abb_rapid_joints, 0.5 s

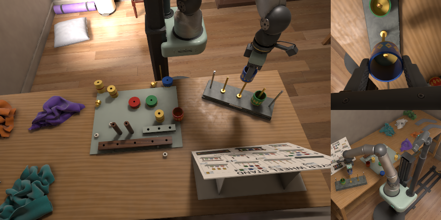R joints 47 15 -19 114 5 52 -41, 235 -392 226, 0 -1 -100, -47 -89 1, 51. Torso joints 511. Base. Camera -83 -857 833, -3 47 -88, 100 -6 -6
MoveAbsJ [46.8,14.7,-19.0,113.8,5.5,52.1,-40.9], vmax, fine, tool0;
g_MoveTo 50.8;
Set_torso [510.5];
Set_base [0.0,0.0,0.0];

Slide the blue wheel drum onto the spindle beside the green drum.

MoveAbsJ [46.6,16.9,-18.4,114.1,6.6,49.9,-40.8], vmax, fine, tool0;
g_MoveTo 38.9;
Set_base [-0.2,0.0,0.0];
